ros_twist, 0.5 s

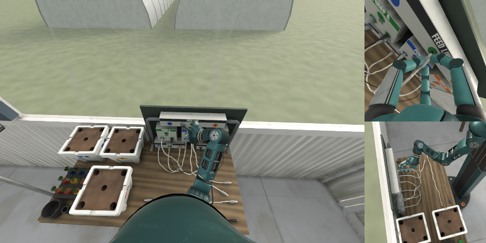R 563 -116 1111, 80 2 -61, 20 -95 24, 16, tips 0 -12 154, 18 10 152, -15 9 153. Base. Camera 109 -8 1694, 67 -7 -74, -10 -100 0

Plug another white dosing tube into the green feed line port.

twist: {linear: {x: 0.010, y: 0.001, z: 0.001}, angular: {x: 0.00, y: 0.03, z: 0.03}}
gripper: {position: 0.001}
thumb: {thumb_x: 0.000, thumb_y: 0.000, thumb_z: 0.000}
index: {index_x: 0.000, index_y: 0.000, index_z: 0.000}
middle: {middle_x: 0.000, middle_y: 0.000, middle_z: 0.000}
cmd_vel: {linear: {x: 0.000, y: 0.000}, angular: {z: 0.000}}
